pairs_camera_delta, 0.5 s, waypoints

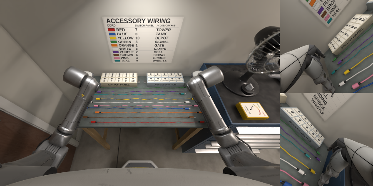R 337 -40 736, 25 56 79, 0 -82 58, 72, tips 9 -10 133, 16 110 135, 6 47 81, -10 43 71. L -306 -37 736, -23 57 79, 1 81 -59, 73, tips 9 10 133, 17 -111 135, 7 -47 81, -11 -44 71. Base. Head 0 54. Camera 703, 0 -58 -81

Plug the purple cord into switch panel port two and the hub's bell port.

R: position x=-1 y=+0 z=+0 grip=+1 thumb thumb_x=+0 thumb_y=+0 thumb_z=+0 index index_x=+0 index_y=+3 index_z=-1 middle middle_x=+0 middle_y=+0 middle_z=+0 ring ring_x=+0 ring_y=+0 ring_z=+0 | L: position x=+13 y=-3 z=+1 rotation rx=+0.6 ry=-0.3 rz=+0.8 grip=-1 thumb thumb_x=+0 thumb_y=+0 thumb_z=+0 index index_x=+0 index_y=-2 index_z=+0 middle middle_x=+0 middle_y=+0 middle_z=+0 ring ring_x=+0 ring_y=+0 ring_z=+0 | base forward=+0 left=+0 turn_left=+0.0 | head pan=+0.2 tilt=+0.0
